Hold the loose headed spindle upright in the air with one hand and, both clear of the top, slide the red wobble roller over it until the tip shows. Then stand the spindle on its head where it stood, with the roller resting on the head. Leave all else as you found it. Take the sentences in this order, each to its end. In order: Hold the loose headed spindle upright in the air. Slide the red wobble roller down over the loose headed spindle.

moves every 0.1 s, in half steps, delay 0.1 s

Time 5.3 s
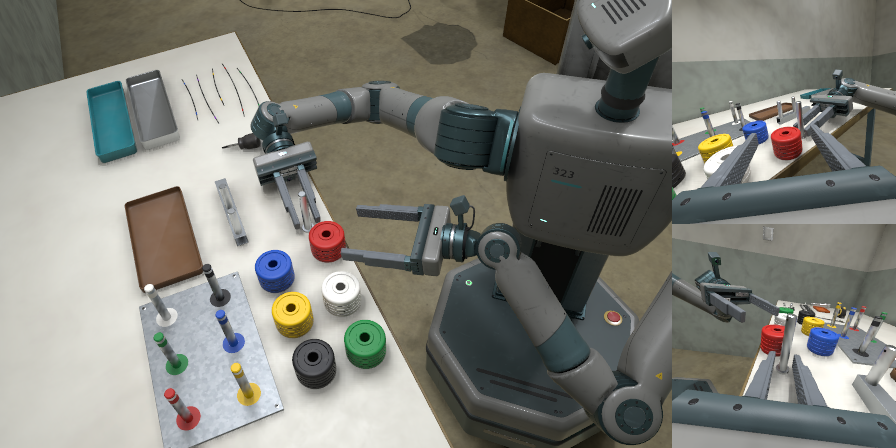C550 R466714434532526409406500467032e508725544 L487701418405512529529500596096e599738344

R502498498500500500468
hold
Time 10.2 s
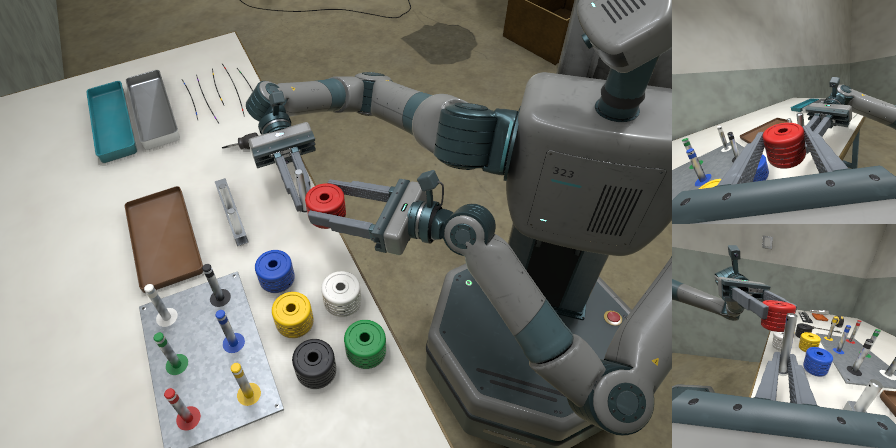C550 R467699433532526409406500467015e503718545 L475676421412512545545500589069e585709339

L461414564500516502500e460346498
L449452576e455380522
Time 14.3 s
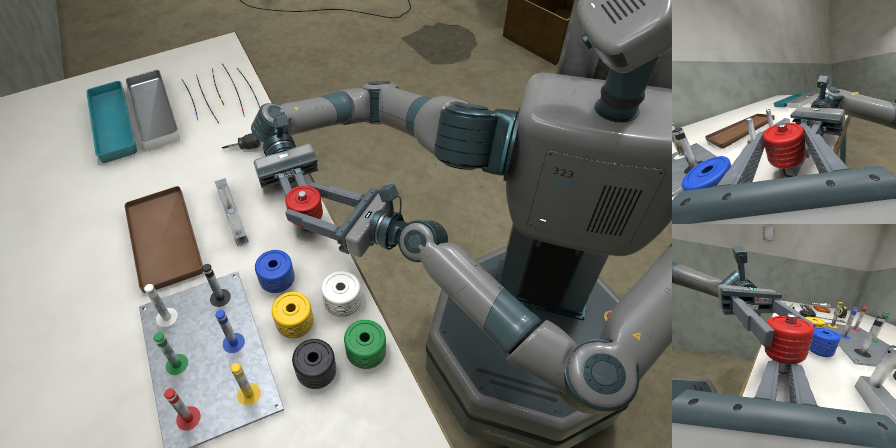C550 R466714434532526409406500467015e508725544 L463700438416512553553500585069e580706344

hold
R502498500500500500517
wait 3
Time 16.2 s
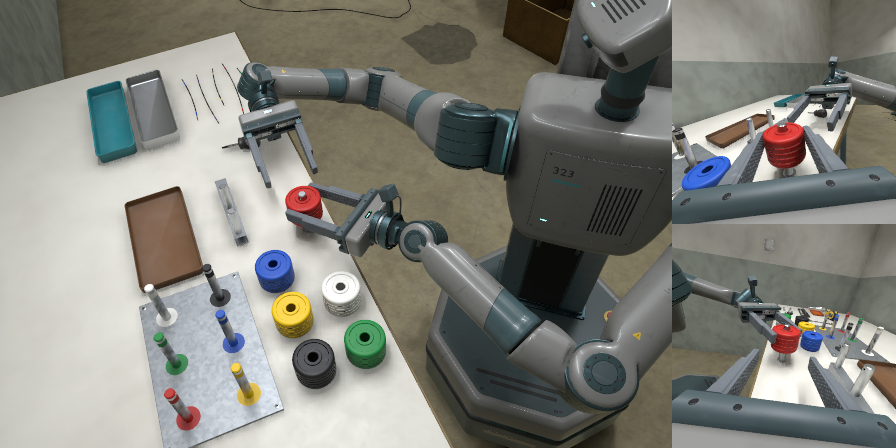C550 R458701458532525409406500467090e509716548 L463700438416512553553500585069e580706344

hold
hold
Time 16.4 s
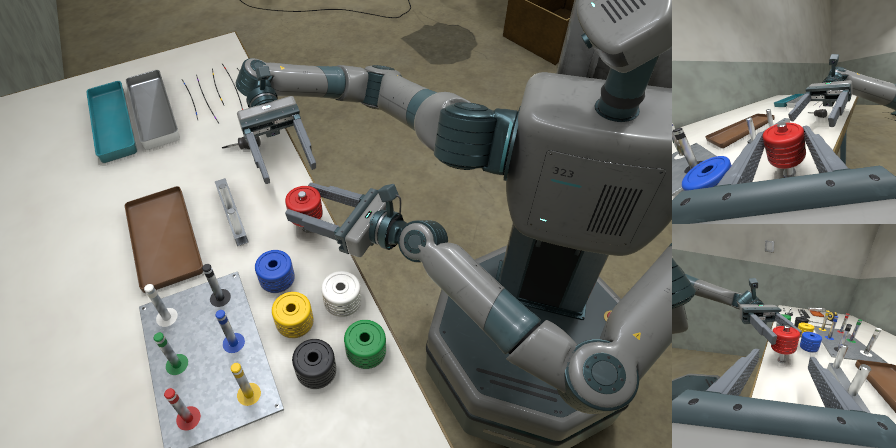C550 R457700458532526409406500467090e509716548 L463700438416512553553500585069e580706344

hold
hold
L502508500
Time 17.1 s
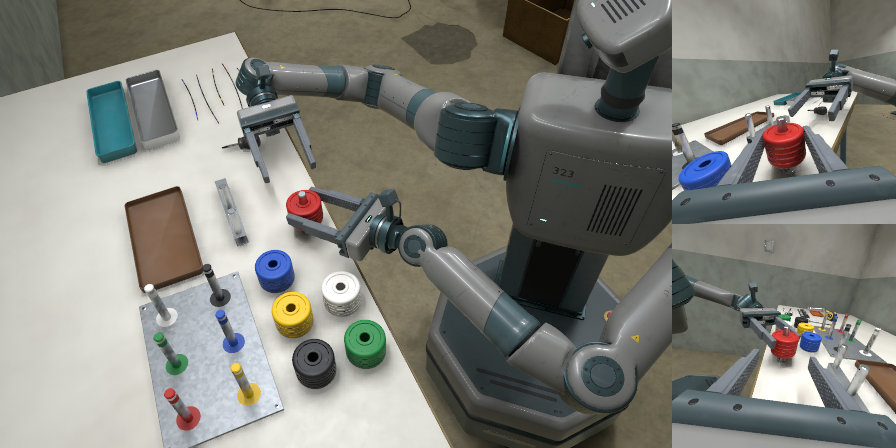C550 R457700458532526409406500467090e509716548 L463703437416512553553500585069e580709344

L502532502e505536512
L504518502e502518508
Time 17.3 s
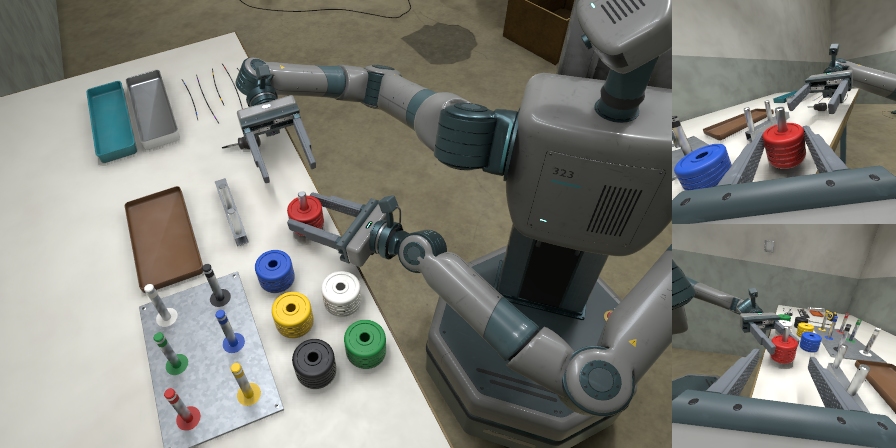C550 R457700458532526409406500467090e509716548 L463707437416512553553500585069e581714345

Le500508504
hold
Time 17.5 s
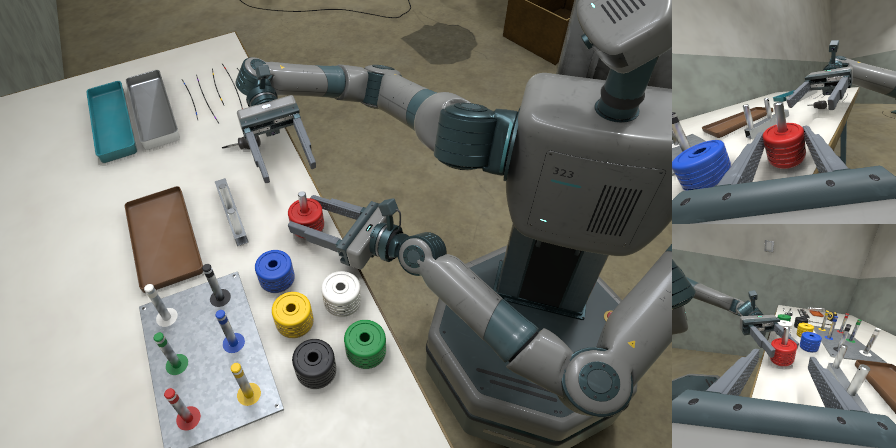C550 R457700458532526409406500467090e509716548 L463709437416512553553500585069e582716346

hold
hold
L502498502500502500517
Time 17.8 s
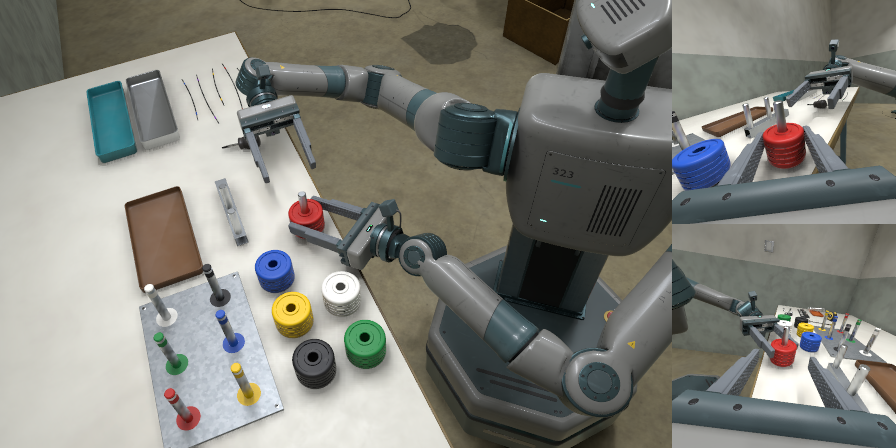C550 R457700458532526409406500467090e509716548 L463709437416512553553500585069e582716346

hold
hold
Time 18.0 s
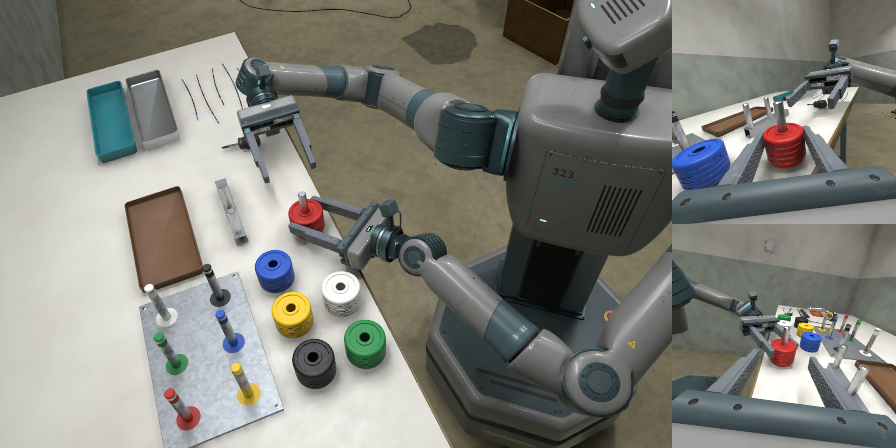C550 R457700458532526409406500467090e509716548 L463709438416512553553500585069e582716346

L502498500500500500500
hold
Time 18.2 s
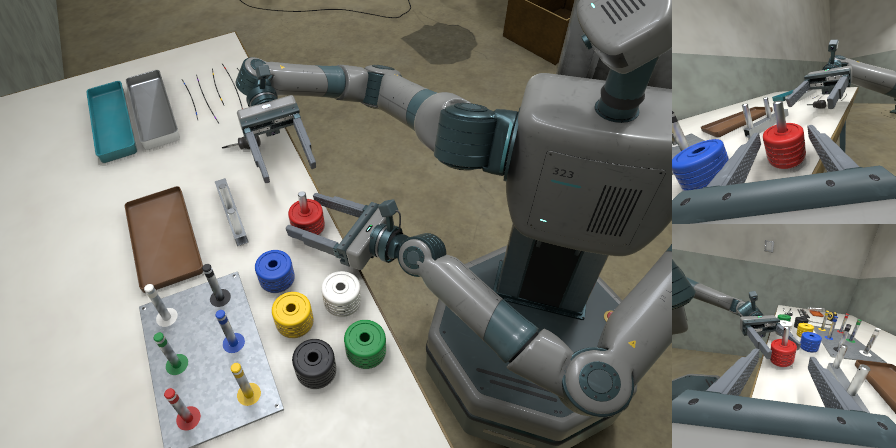C550 R457700458532526409406500467090e509716548 L463709438416512553554500584086e582716346

L510490494
L521482489
L537464478
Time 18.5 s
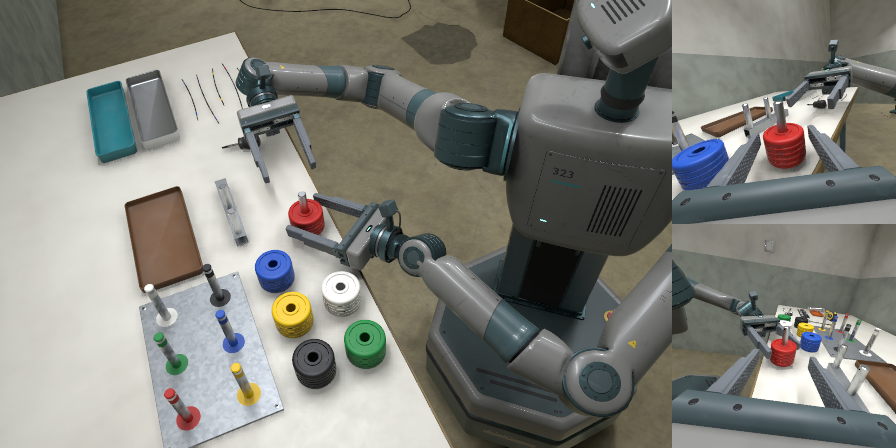C550 R457700458532526409406500467090e509716548 L463709437416512553553500585086e582716345

L554448466500500500513
L572434455
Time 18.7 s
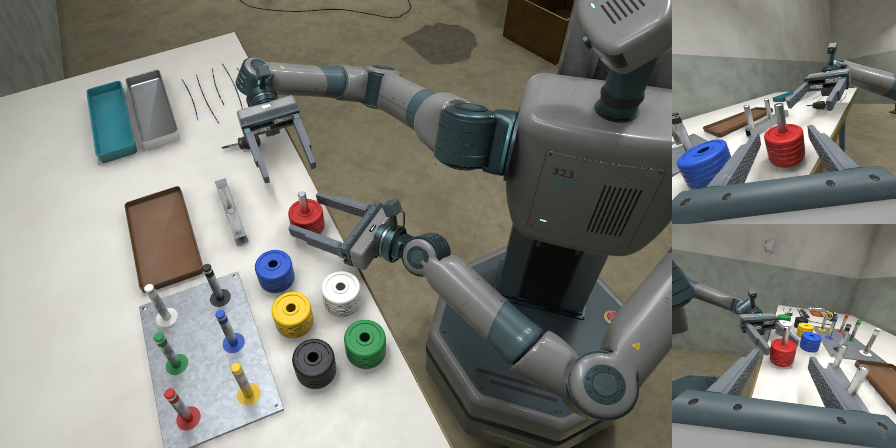C550 R457700458532526409406500467090e509716548 L465707436416512553553500585086e583715343

L584426450500500500520
L586426448e555454432
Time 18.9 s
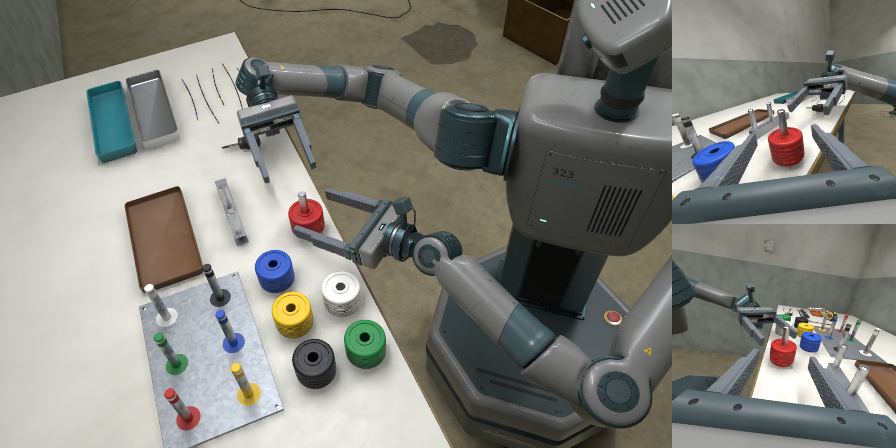C550 R457700458532526409406500467090e509716548 L472701432416512553553500585113e589711336

L580434452500500500506e553452438
L564448463e544458450
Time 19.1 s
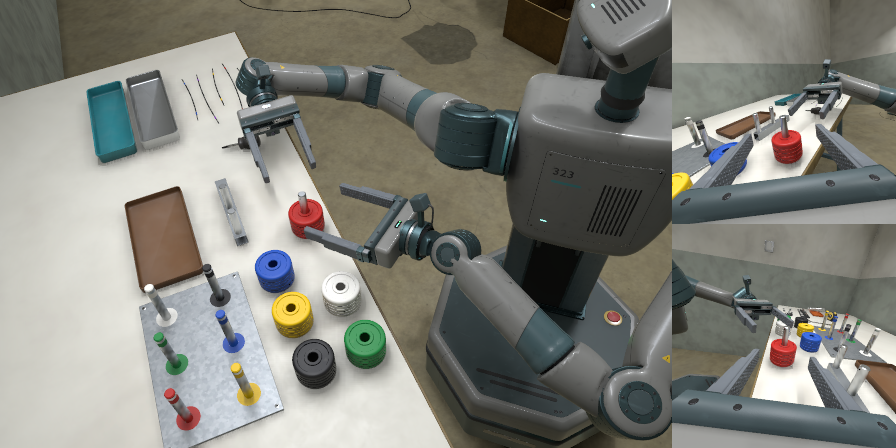C550 R457700458532526409406500467090e509716548 L479695427416512553553500585121e593708331

L545462474
L527478487
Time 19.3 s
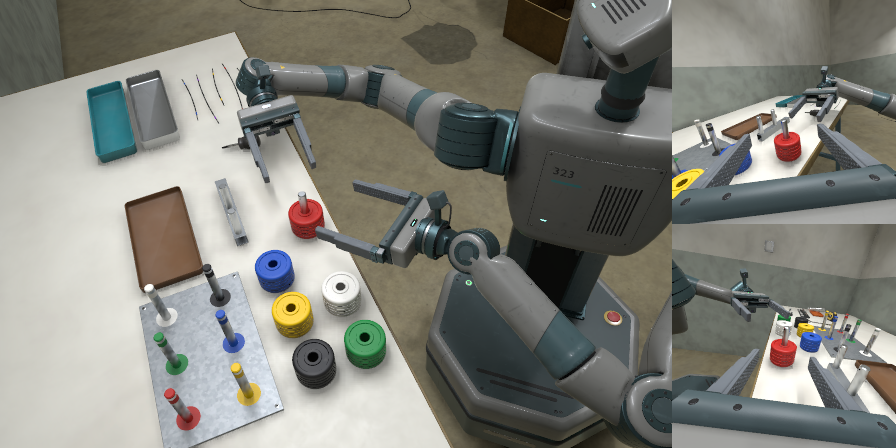C550 R457700458532526409406500467090e509716548 L484691424416512553553500585120e596705328

hold
hold
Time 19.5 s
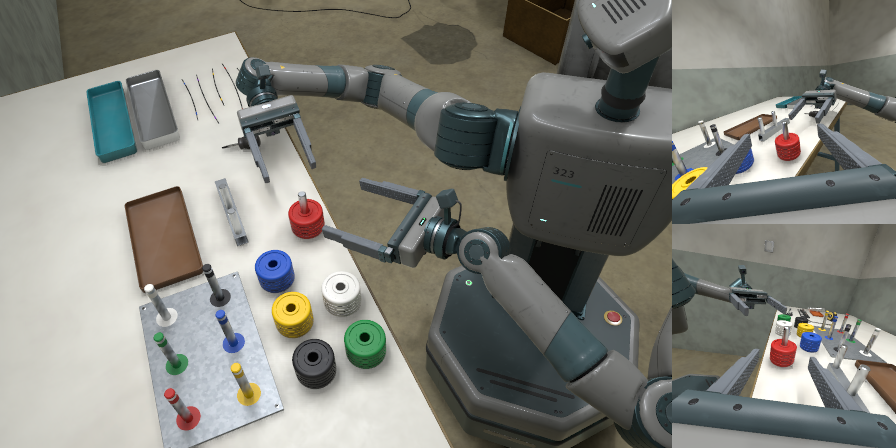C550 R457700458532526409406500467090e509716548 L486689423416512553553500585120e597704327

hold
hold
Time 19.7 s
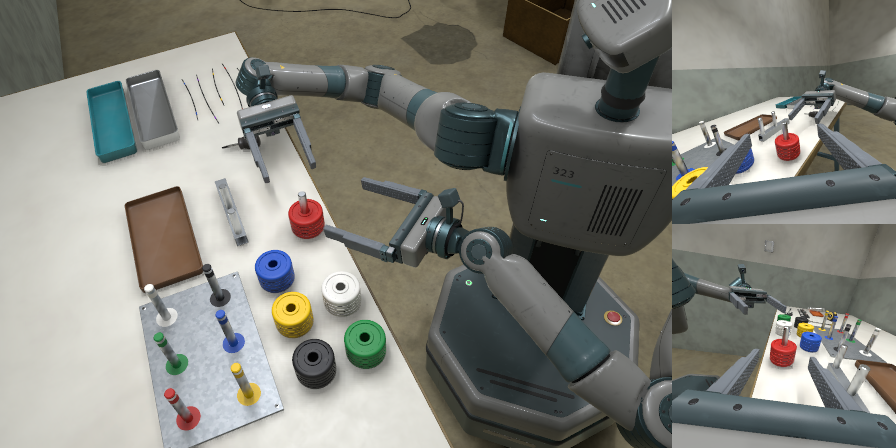C550 R457700458532526409406500467090e509716548 L486689423416512553553500585120e597704327

hold
hold
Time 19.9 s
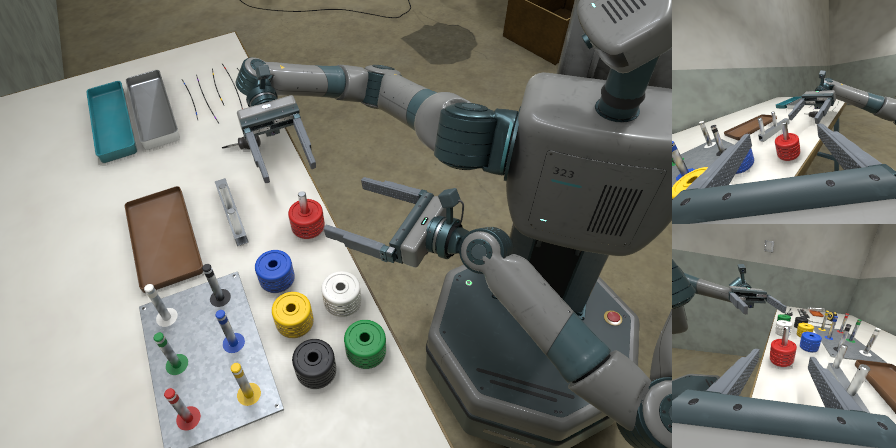C550 R457700458532526409406500467090e509716548 L486689423416512553553500585120e598704327

hold
hold
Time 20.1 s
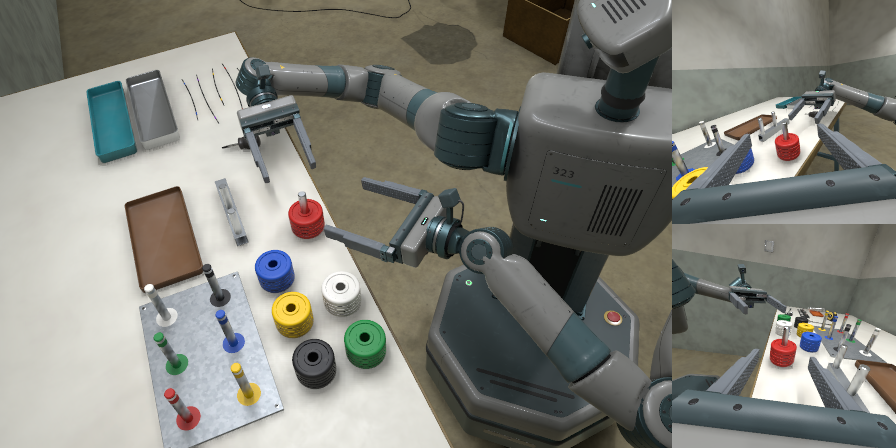C550 R457700458532526409406500467090e509716548 L486689423416512553553500585120e598704327

hold
hold
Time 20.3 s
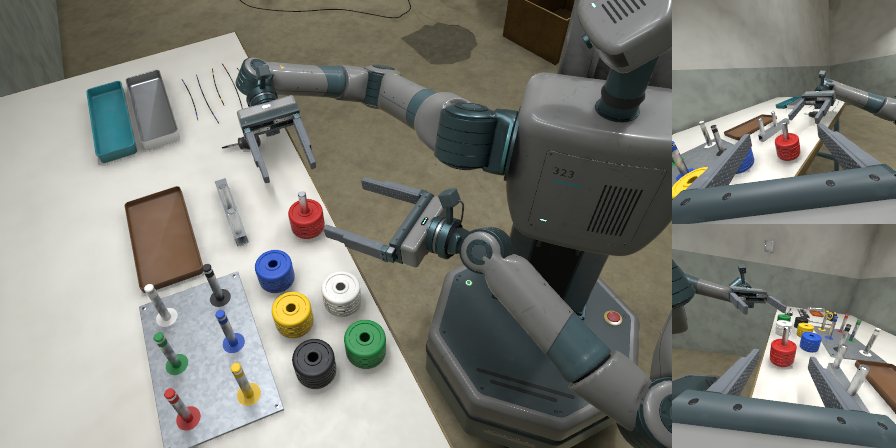C550 R457700458532526409406500467090e509716548 L486689423416512553553500585120e598704327

hold
hold
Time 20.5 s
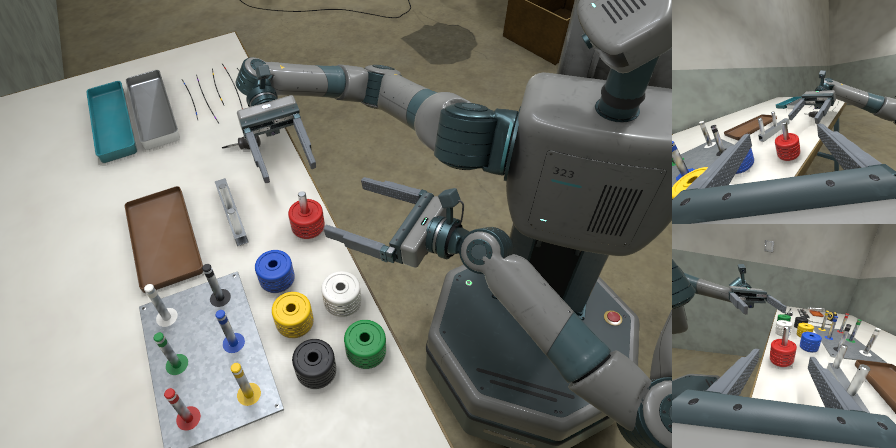C550 R457700458532526409406500467090e509716548 L486689423416512553553500585120e598704327

hold
hold
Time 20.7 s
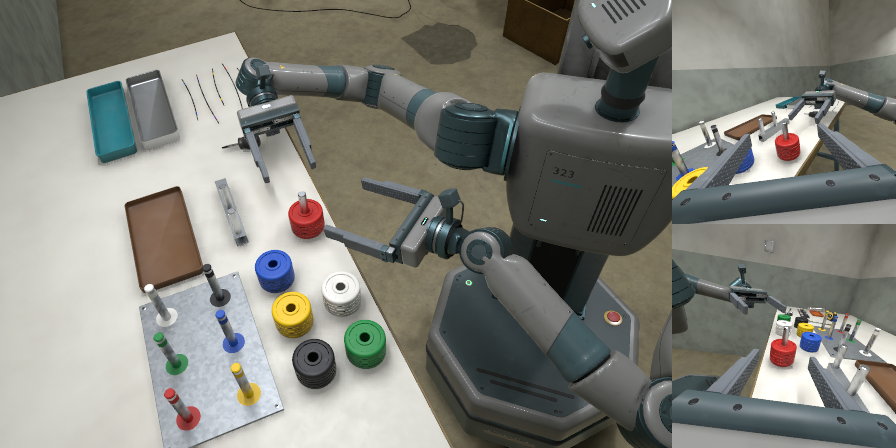C550 R457700458532526409406500467090e509716548 L486689423416512553553500585120e598704327

hold
hold
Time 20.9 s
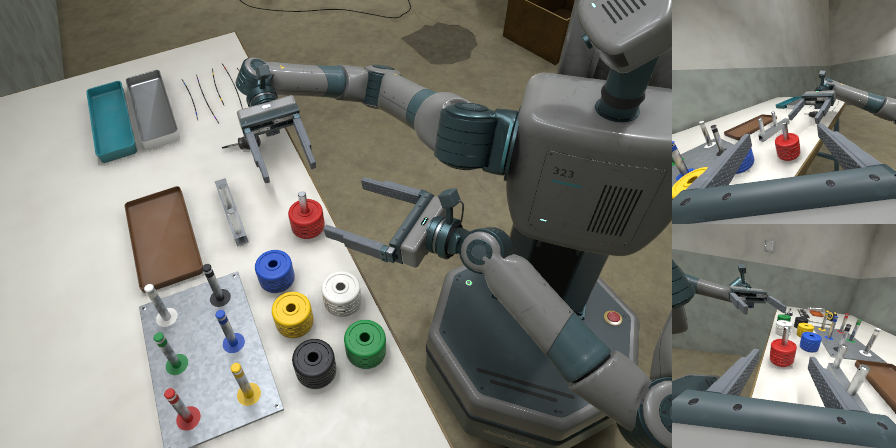C550 R457700458532526409406500467090e509716548 L486689423416512553553500585120e598704327

done
